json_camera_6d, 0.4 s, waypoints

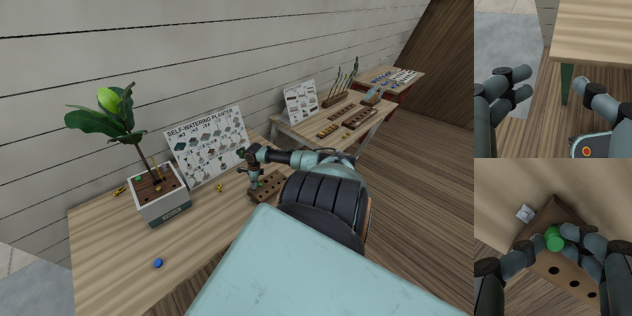R 88 149 891, 7 73 68, 11 -69 72, 14, tips 0 -16 145, 12 15 146, -12 16 147. L -349 564 344, -60 12 79, 69 -41 59, 42, tips 0 30 146, 12 -29 147, -12 -29 146. Base. Head -56 43. Camera 1601, 0 -73 -69
{"right": {"position": [0.088, 0.149, 0.891], "rotation": [-0.992, -0.027, 0.127, 0.111, -0.686, 0.719], "gripper": 0.014, "thumb": [0.000, -0.016, 0.145], "index": [0.012, 0.015, 0.146], "middle": [-0.012, 0.016, 0.147]}, "left": {"position": [-0.349, 0.564, 0.344], "rotation": [-0.395, -0.903, -0.166, 0.691, -0.412, 0.594], "gripper": 0.042, "thumb": [0.000, 0.030, 0.146], "index": [0.012, -0.029, 0.147], "middle": [-0.012, -0.029, 0.146]}, "base": [0.000, 0.000, 0.000], "head": [-0.971, 0.758]}

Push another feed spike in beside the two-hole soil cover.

{"right": {"position": [0.083, 0.120, 0.863], "rotation": [-0.994, -0.003, 0.108, 0.081, -0.685, 0.724], "gripper": 0.000, "thumb": [0.000, -0.004, 0.140], "index": [0.012, 0.007, 0.143], "middle": [-0.012, 0.003, 0.143]}, "left": {"position": [-0.349, 0.564, 0.344], "rotation": [-0.396, -0.903, -0.166, 0.691, -0.412, 0.594], "gripper": 0.042, "thumb": [0.000, 0.030, 0.146], "index": [0.012, -0.030, 0.147], "middle": [-0.012, -0.029, 0.146]}, "base": [0.000, 0.000, 0.000], "head": [-0.970, 0.758]}
